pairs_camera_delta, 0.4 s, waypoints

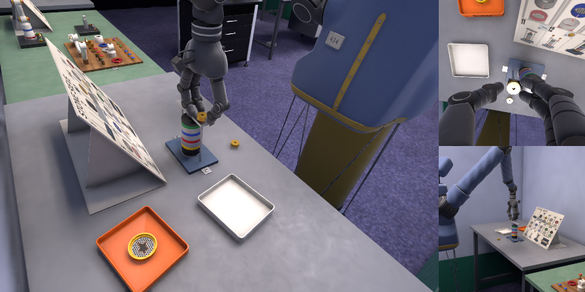R -40 -83 623, -8 75 65, -68 -52 52, 31, tips 0 -27 177, 15 25 178, -15 26 178. Base. Camera 1347, 8 -76 -65

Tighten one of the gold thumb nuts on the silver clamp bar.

position x=+1 y=+0 z=+1 rotation rx=+2.7 ry=-28.5 rz=-24.7 grip=-10 thumb thumb_x=+0 thumb_y=+5 thumb_z=+0 index index_x=+0 index_y=-5 index_z=+0 middle middle_x=+0 middle_y=-5 middle_z=+0 | base forward=+0 left=+0 turn_left=+0.0
